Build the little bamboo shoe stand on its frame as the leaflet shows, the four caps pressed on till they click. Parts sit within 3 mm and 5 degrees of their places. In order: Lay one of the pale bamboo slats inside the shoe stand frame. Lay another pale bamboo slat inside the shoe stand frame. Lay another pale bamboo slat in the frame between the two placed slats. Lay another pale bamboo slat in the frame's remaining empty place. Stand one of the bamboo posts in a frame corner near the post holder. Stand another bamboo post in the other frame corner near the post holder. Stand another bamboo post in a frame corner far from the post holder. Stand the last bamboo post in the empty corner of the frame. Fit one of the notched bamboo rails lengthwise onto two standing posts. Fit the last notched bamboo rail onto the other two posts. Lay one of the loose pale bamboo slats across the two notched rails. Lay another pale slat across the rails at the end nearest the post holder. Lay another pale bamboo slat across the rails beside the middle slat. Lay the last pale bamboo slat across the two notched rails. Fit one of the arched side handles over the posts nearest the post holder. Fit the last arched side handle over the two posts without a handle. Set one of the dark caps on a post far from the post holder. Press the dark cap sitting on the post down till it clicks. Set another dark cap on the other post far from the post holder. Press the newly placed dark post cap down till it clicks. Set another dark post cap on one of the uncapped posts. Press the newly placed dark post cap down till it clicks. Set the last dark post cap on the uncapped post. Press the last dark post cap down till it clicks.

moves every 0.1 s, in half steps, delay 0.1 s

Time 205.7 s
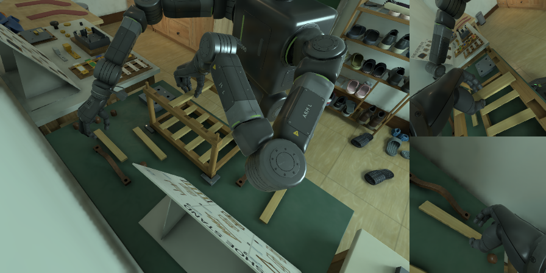C549 R414651380500600500432500427036t515521624i524572625m506572625r490540566l479539560e456570466 L498608393501600502571500430024t515474624i523436626m506436625r490457556l478458551e543588307

R502526501 Lt500502500i500498500m500498500
R500518503t500503500i500497500m500497500 Lt500502500i500498500m500498500
R502512501t500505500i500495500m500495500 Lt500505500i500493500m500493500r500501501l500501501
R502506501i500495500 Lt500503500r500501502
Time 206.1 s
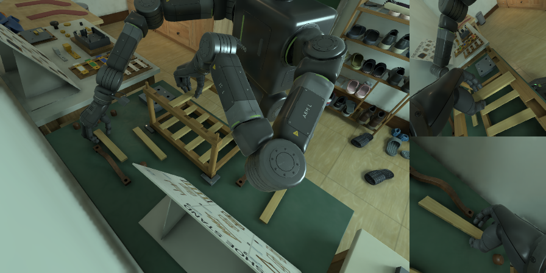C549 R414655380500600500432500427031t515523624i524570625m506569625r490540566l479539560e456573465 L498608393501600502571500430030t515477624i524432626m506432625r490457556l478459551e543588307

Rt500505500i500495500m500495500 Lr500502506l501502505
Rt500504500i500495500m500495500 Lr500501504l501501503
Rt500504500i500495500m500495500 Lr500502507l501501506
Rt500501500i499499500m500499500
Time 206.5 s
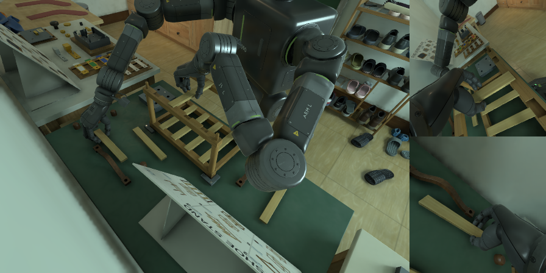C549 R414656380500600500432500427023t515526625i524565626m506565626r490540566l479539560e456574465 L498608393501600502571500430036t515479624i524428626m506428625r490459561l479460556e543588307

Rt501507498i499497499m500498499r500500499l500500499 Lr500501504l500500504
Rt501514496i499495498m500495497r500500497l500500497 Ll500500502
Rt502517495i499493498m500493497l501500497 Lr500500501
Rr500500497
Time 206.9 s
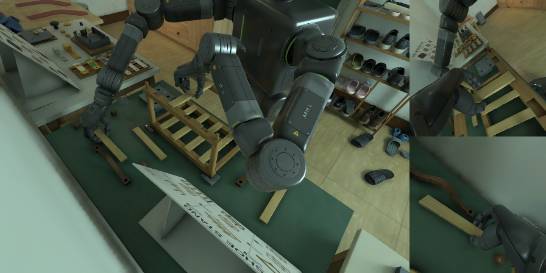C549 R414656380500600500432500427021t515528624i524565625m506565625r490540564l479539557e456574465 L498608393501600502571500430036t515479624i524428626m506428625r490460565l479461560e543588307

Ri499492498m500492497r500500497l501501498
Rt501515496l501500498
Rr500500497l500500498
Rr500500497l500500498
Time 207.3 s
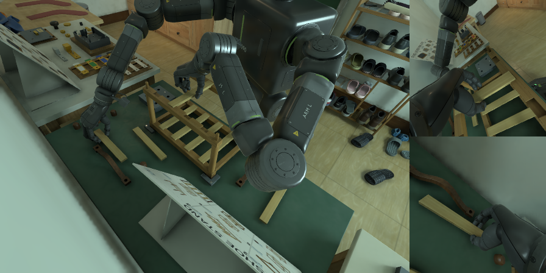C549 R414656380500600500432500427021t515528624i524564625m507565625r491540561l479540555e456574465 L498608393501600502571500430036t515479624i524428626m506428625r490460566l479461560e543588307

hold
R504496501r500501497l500501498
R506496502
R504496501
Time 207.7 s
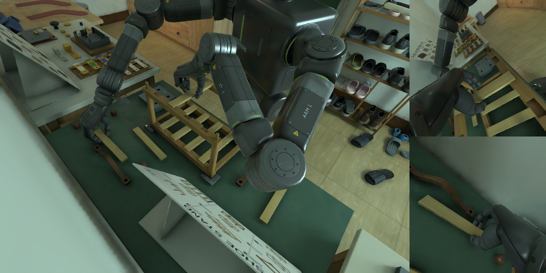C549 R414656380500600500432500427021t515528624i524564625m507565625r491541557l479540552e456573465 L498608393501600502571500430036t515479624i524428626m506428625r490460566l479461560e543588307

Rr499501499l500501499
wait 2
R502488501r500502499e500488500 L502490501
R502478501 L501480498
R502464501500494500500 L500468484
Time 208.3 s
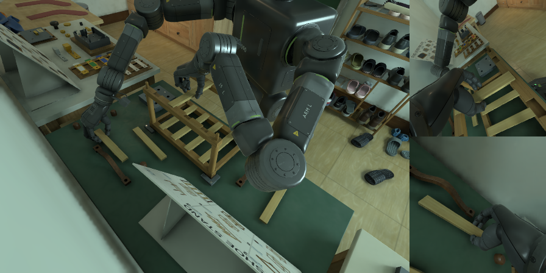C549 R414654380500600500432500427021t515528624i524564625m507565625r490542556l478541551e456572465 L498607393501600502571500430036t515479624i524428626m506428625r490460566l479461560e542587307

R503456503501486498500 L499464463500504500500
R502434501503476497500 L499466435500506500500
R506420499504468495500 L501474413500506500500
R507408501504464495500 L504482400499506502500
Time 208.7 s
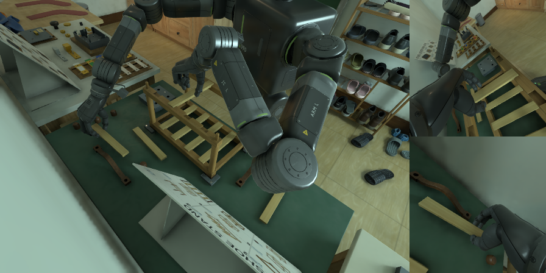C549 R415645380501600502441502420021t515528624i524564625m507564625r490543556l478541551e455567468 L498601384501600502569500428036t515479624i524428626m506428625r490460566l479461560e551583302

R510404503505462497500e500470513 L507488395499508502500e592482466
R515402504505460497500e499468507 L511494394500508500500
R519402505505458497500e500470503 L516500392498508499500
R526406506505458497500 L521512394498508499500
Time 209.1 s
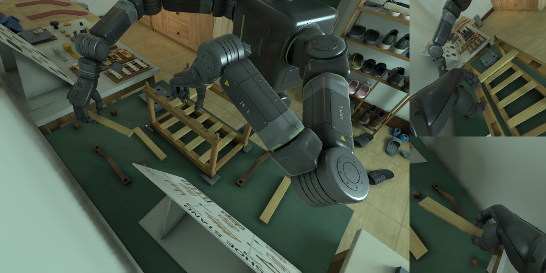C549 R417626381503600506464506407021t515528624i524564625m507564625r490543556l478541551e455561471 L499599362501600502566501425036t515479624i524428626m506428625r490460566l479461560e570580296

R533406506507460498500 L525516396497508500500
R544414510507460498500 L532526400499508502500
R552418512507460498500 L538534405499508502500
R564428513507460498500e505464504 L542544413497508500500
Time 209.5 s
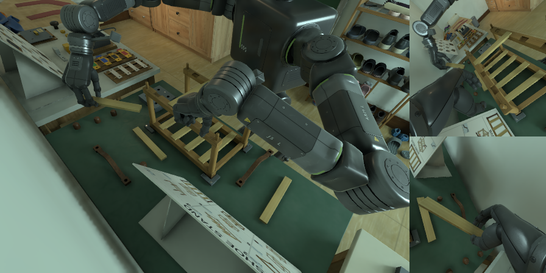C549 R424608382502599511492511401021t515528624i524564625m507564625r490543556l478541551e456555472 L505604341501600501561501421036t515479624i524428626m506428625r490460566l479461560e588578294

R574438516508460499500 L546552421497508500500
R583452518508462499500 L549562429498510499500
R587462519506462499500 L553570437500508500500
R590474519506460499500 L554576449499508502500
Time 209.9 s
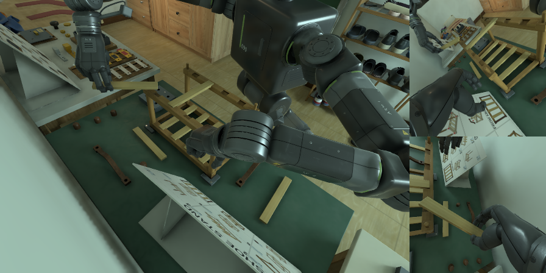C549 R439596385498599516519516403021t515528624i524564625m507564625r490543556l478541551e456549474 L514615325501600501556500417036t515479624i524428626m506428625r490460566l479461560e602573296

R592486520507460501500e502488507 L555580460497508500500
R595500523507460501500e502490507 L554582472497508500500
R592512526507462501500e502492507 L549582481500508500500
R588524528507462501500 L540570489499506502500
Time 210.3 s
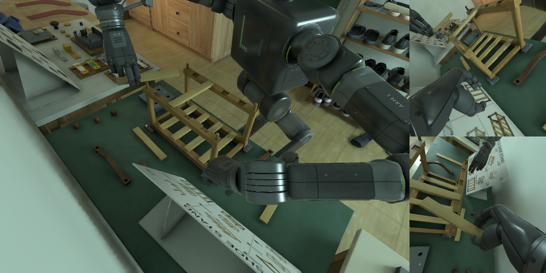C549 R458595389492598519545520413021t515528624i524564625m507564625r490543556l478541551e457547476 L525632317500600500552500415036t515479624i524428626m506428625r490460566l479461560e610568298

R581530530506464502500 L532556495499506502500
R570532528504468501500 L521538499
R554526526504474501500 L514522501
R537518517503482500500 L506508502
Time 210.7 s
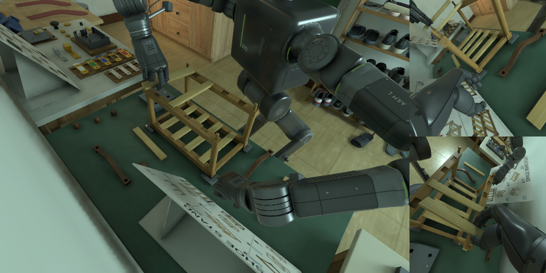C549 R473600394486597520564525427021t515528624i524564625m507564625r490543556l478541551e456549477 L531643315499600500549500413036t515479624i524428626m506428625r490460566l479461560e611567298

R522510510502490501500 L503502503
R511504506500496500500
hold
hold
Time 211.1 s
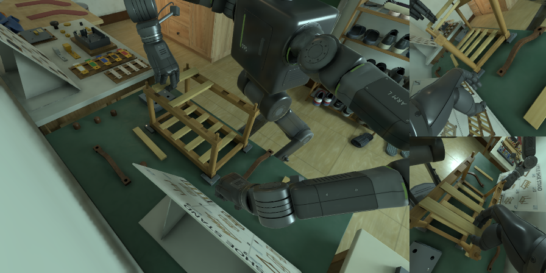C549 R477603396484597520569526432021t515528624i524564625m507564625r490543556l478541551e456550477 L531644315499600500549500413036t515479624i524428626m506428625r490460566l479461560e611567298

hold
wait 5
L497496503
R499500504
hold
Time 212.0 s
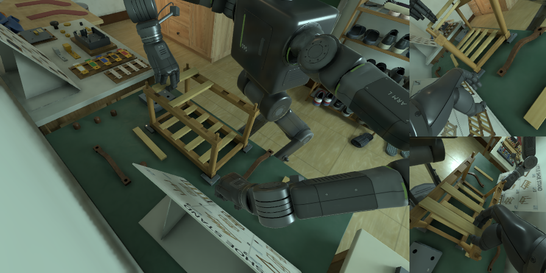C549 R477603396484597520568526432021t515528624i524564625m507564625r490543556l478541551e456550477 L531644315500600500549500413036t515479624i524428626m506428625r490460566l479461560e611568298

hold
hold
R502502501
R500506500499498502500
R499508502e501494496
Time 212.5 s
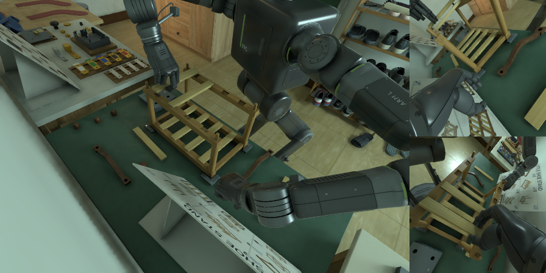C549 R477604396484597520569526432021t515528624i524564625m507564625r490543556l478541551e456551477 L531644315500600500549500413036t515479624i524428626m506428625r490460566l479461560e611568298

R500508503499498502500e500498500
R500510503e500502497
R500512503
R503510505
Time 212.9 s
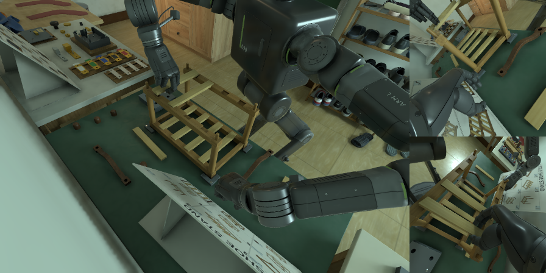C549 R476606396483597519569526433021t515528624i524564625m507564625r490543556l478541551e456551477 L531644315499600500549500413036t515479624i524428626m506428625r490460566l479461560e611568298

R507506508501500498500
R507506508503500497500
R502508504504500495500
R501508498
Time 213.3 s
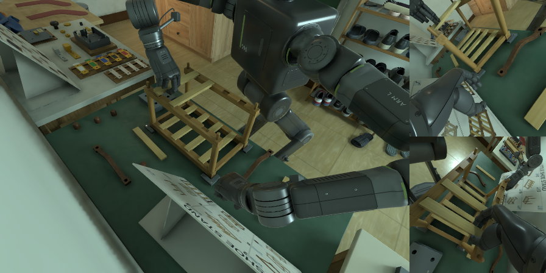C549 R477607397484597520569526433021t515527624i524563625m507563624r490543556l478541551e456551477 L531644315499600500549500413036t515479624i524428626m506428625r490460566l479461560e611568298

R504506495498498496500
R501506498490498490500m499495499
R497506503484498482500
R494508508480500476500
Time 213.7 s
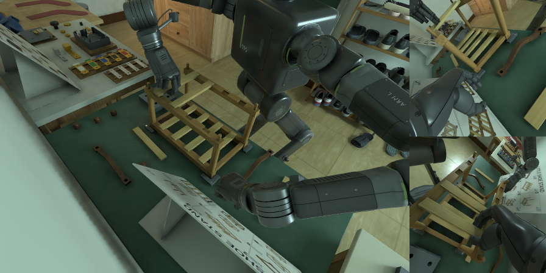C549 R478607396490598515571517432021t515527624i524563625m506563625r490543556l478541551e456555479 L531644315499600500549500413036t515479624i524428626m506428625r490460566l479461560e611568298

R492508509479502478500
R492508509485502483500
R495508509490500490500
hold
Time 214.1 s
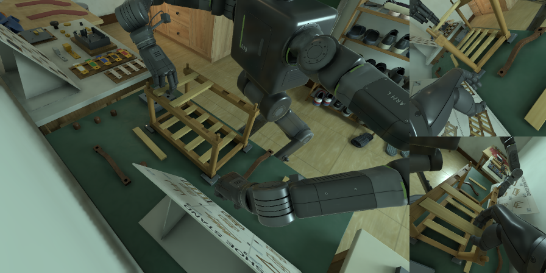C549 R477608396502600504572501431021t515527624i524563625m506563625r490543556l478541551e455561486 L531644316499600500549500413036t515479624i524428626m506428625r490460566l479461560e611568298

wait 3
R500504503
R500500503
R500494503
R500490503
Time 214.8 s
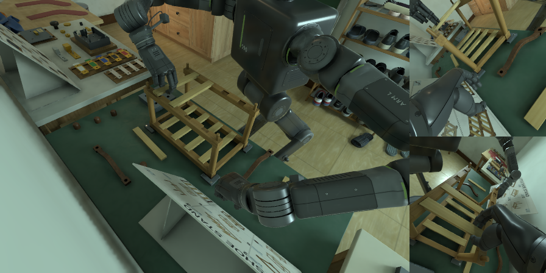C549 R477607397503600503572501431021t515528624i524564625m506564625r490543556l478541551e455562486 L531644315500600500549500413036t515479624i524428626m506428625r490460566l479461560e611568298

R500488500506500505500
R501490498513500513500e500464474
R504492495516500518500
R505492497516500518500
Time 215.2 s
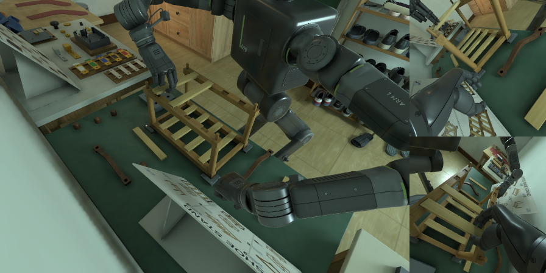C549 R476606396497600509572508431021t515528624i524564625m506564625r490543556l478541551e455556482 L531644315500600500549500413036t515479624i524428626m506428625r490460566l479461560e611568298

R504492498517498517500
R503494500516498515500 L500498503
R501496498510500510500
hold
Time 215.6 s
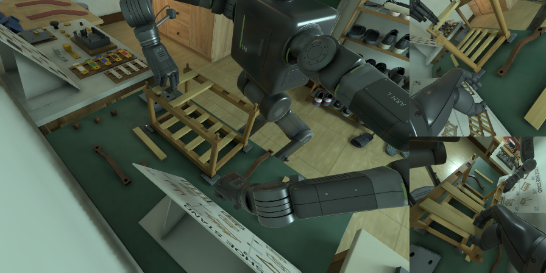C549 R477605396486597520571524433021t515528624i524564625m506564625r490543556l478541551e456551476 L531644315499600500549500413036t515479624i524428626m506428625r490460566l479461560e611568298

R500498503502500501500
hold
hold
hold
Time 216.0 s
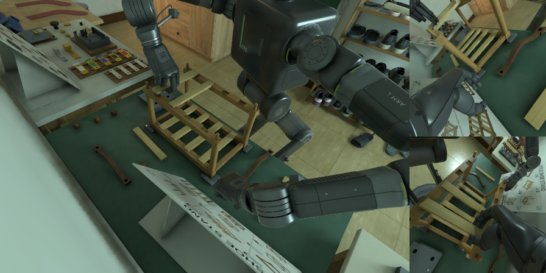C549 R477605396485597521570526434021t515528624i524564625m506564625r490543556l478541551e456551476 L531644315500600500549500413036t515479624i524428626m506428625r490460566l479461560e611568298

hold
R500500503501502498500
R502504504
R502510504
R502512504501500498500
R505510507
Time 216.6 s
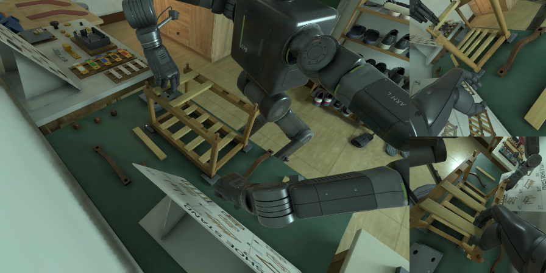C549 R477606396486596522570526433021t515528624i524564625m506564625r490543556l478541551e456552476 L531644315500600500549500413036t515479624i524428626m506428625r490460566l479461560e611568298

R507506508501500498500
R505504507503500497500
R503504503504500495500
R503502497501500496500
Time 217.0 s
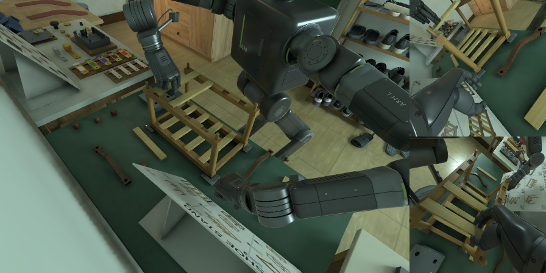C549 R478608397488596524570525434021t515528624i524564625m506564625r490543556l478541551e456553476 L531644315500600500549500413036t515479624i524428626m506428625r490460566l479461560e611568298

R502500494497498497500
R501498496489498491500
R499498502484500482500
R494500508479502478500
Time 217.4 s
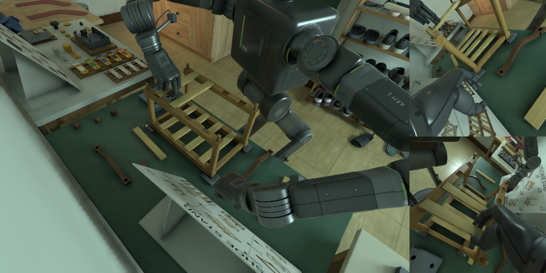C549 R478608395494598518572517433021t514528624i524564625m506564625r490543556l478541551e455556478 L531644315499600500549500413036t515479624i524428626m506428625r490460566l479461560e611568298

R492502509479500478500e499534540
R492502509483500483500
R495502506490502490500
hold
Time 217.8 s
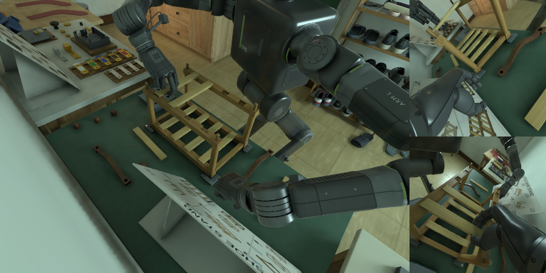C549 R477609396506600507573500431021t515528624i524564625m506564625r490543556l478541551e455562484 L531644316499600500549500413036t515479624i524428626m506428625r490460566l479461560e611568298

hold
hold
hold
R499498504t500508498i500496499m500497499
Rt499500500i500499500m500499500
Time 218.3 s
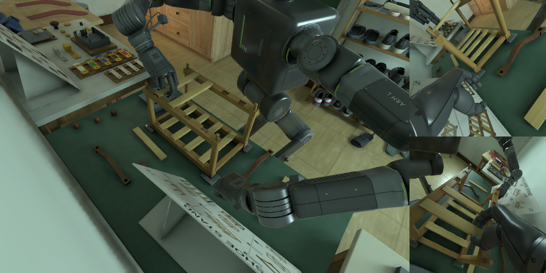C549 R477609396506600507572500431021t514528624i524564625m506564625r490543556l478541551e455562484 L531644315500600500549500413036t515479624i524428626m506428625r490460566l479461560e611568298

Rt500499500i500501500m500501500
Rt500499500i500502500m500502500
Rt500498500i500503500m500503500
R499496502t500498500i500503500m500503500
R499490502t500495500i500506500m500506500r500498504l500499502
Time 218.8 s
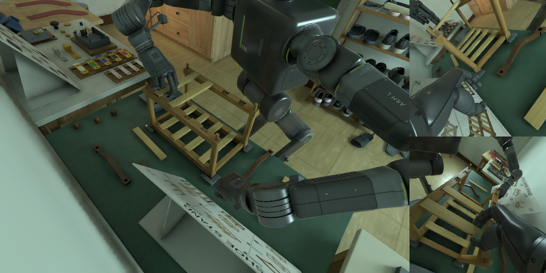C549 R477609397506600507572500431027t514525624i524567626m506567625r490543556l478541551e455562485 L531644315500600500549500413036t515479624i524428626m506428625r490460566l479461560e611568298

R502482501498498499500t501496500r500499503l500498505
R502480501497492500500r500498507l500499504
R502482501499484502500
R500482503499476502500r500500504l500500502
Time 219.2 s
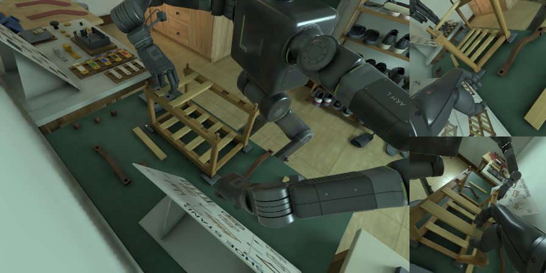C549 R477606396506600506575500434036t515521624i524572626m506572625r490541561l478540556e455561483 L531644315500600500549500413036t515479624i524428626m506428625r490460566l479461560e611568298

R502480504499470502500r500500502
R500480503499468502500r500500502
R502482501499470502500l501500502e500490472
R502484501497476500500r500500502
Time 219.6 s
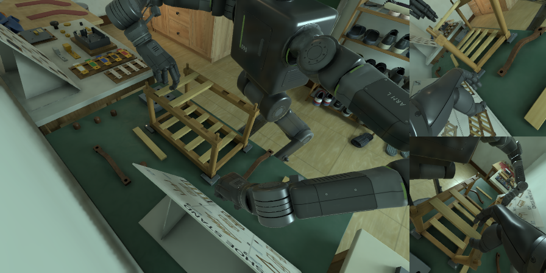C549 R477602396504600506587500450036t515521624i524572626m506572625r490541565l478540557e455560478 L531644315500600500549500413036t515479624i524428626m506428625r490460566l479461560e611568298

R500486503497480500500
R502492504500486500500l500499501
R500494503500490500500
hold
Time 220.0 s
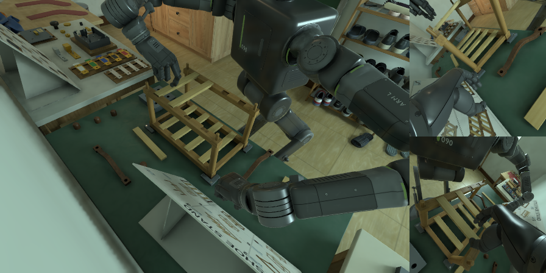C549 R477600397503600506592500462036t515521624i524572626m506572625r490541566l479539559e455560476 L531644315500600500549500413036t515479624i524428626m506428625r490460566l479461560e611568298

hold
hold
B500499504
B500495516
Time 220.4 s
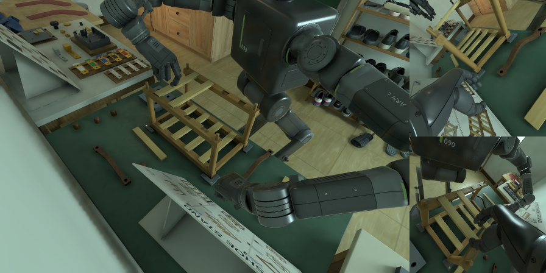C549 R477600396503600506593500463036t515521624i524572626m506572625r490541566l478539559e455560475 L531644315500600500550500413036t515479624i524428626m506428625r490460566l479461560e611568299

B500490533
B500485550
B500482562
B500480569
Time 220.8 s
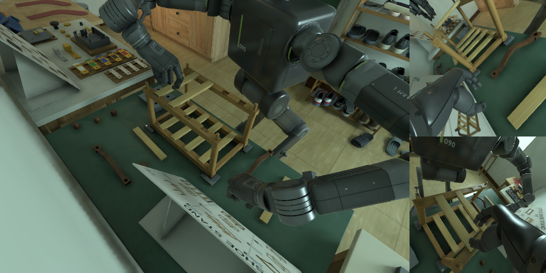C549 R480600390502600506597499475036t515521624i524572626m506572625r490541566l478539559e447560466 L544644317500600500560500420036t515479624i524428626m506428625r490460566l479461560e626568310

B500480570
B500480568
B500483559
B500486546
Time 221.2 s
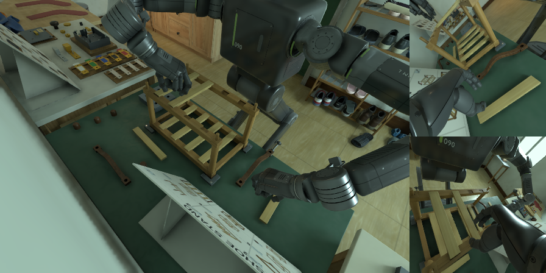C549 R486600381501600506600499494036t515521624i524572626m506572625r490541566l478539559e439560449 L562644322499600500575500433036t515479624i524428626m506428625r490460566l479461560e644568331

B500492529
hold
hold
hold
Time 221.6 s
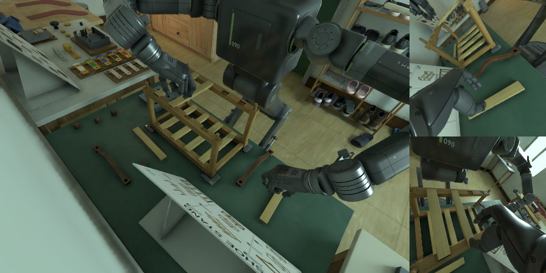C549 R487600379500600506600500500036t515521624i524572626m506572625r490541566l478539559e438560444 L567644324499600500578500437036t515479624i524428626m506428625r490460566l479461560e648568337

hold
hold
hold
Re502486499
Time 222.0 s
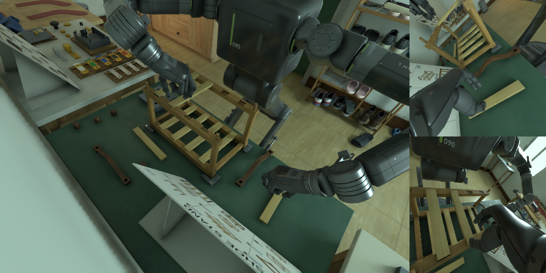C549 R487600379501600506600499499036t515521624i524572626m506572625r490541566l478539559e438560445 L567644324500600500578500437036t515479624i524428626m506428625r490460566l479461560e648568337

Re503466501
Re505448502
R501498502e506448503 L501498502
Re511446499
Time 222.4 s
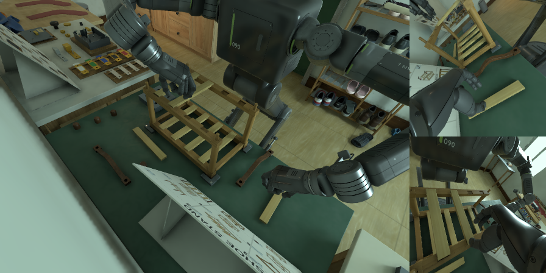C549 R487600379500600506600500500036t515521624i524572626m506572625r490541566l478539559e438551445 L567644323500600500578500437036t515479624i524428626m506428625r490460566l479461560e648568337

Re509458500
hold
hold
hold
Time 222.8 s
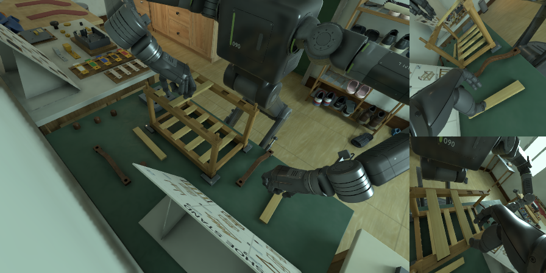C549 R487600379501600506600499499036t515521624i524572626m506572625r490541566l478539559e440546445 L567644323500600500578500437036t515479624i524428626m506428625r490460566l479461560e648568337

hold
R494500497500498500500 L503500501
R486502487500494500500 L509504500
R471504473498486501500 L515510498
R458506457497480499500e520510454 L519512496
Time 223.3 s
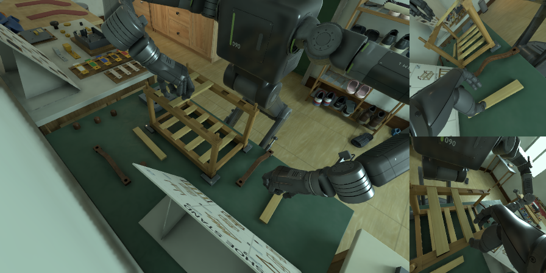C549 R485600376500600506600500504036t515521624i524572626m506572625r490541566l478539559e440548442 L569645323499600500578500437036t515479624i524428626m506428625r490460566l479461560e648567338

R441510448497476499500 L517510497
R431516447498472501500 L511506499
R430536454498468501500
R439558466497468502500
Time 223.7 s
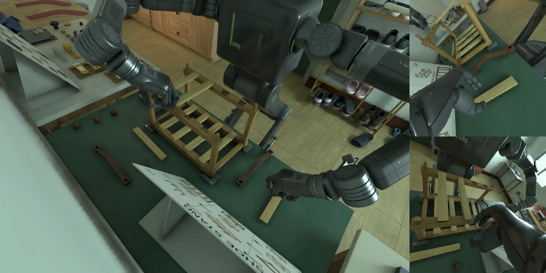C549 R472604366500600505597499523036t515521624i524572626m506572625r490541566l478539559e446553430 L571647322500600500578500437036t515479624i524428626m506428625r490460566l479461560e649566338

R449580483496468500500e529546449 L499498503
R456594500496466500500e522550462
R463600516496464500500e512550481
R471600530498464501500e506550494
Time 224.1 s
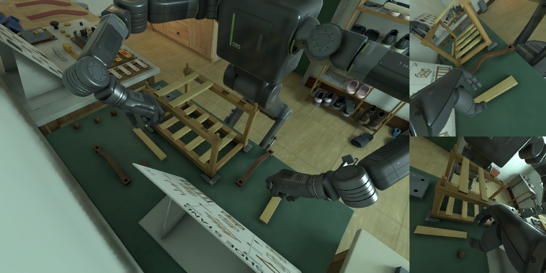C549 R463623364500600502589499545036t515521624i524572626m506572625r490541566l478539559e451563423 L571647322500600500578500437036t515479624i524428626m506428625r490460566l479461560e649566338

R478596542497466499500e495544507
R484588546497468499500
R488574544497474499500
R494558538498480501500
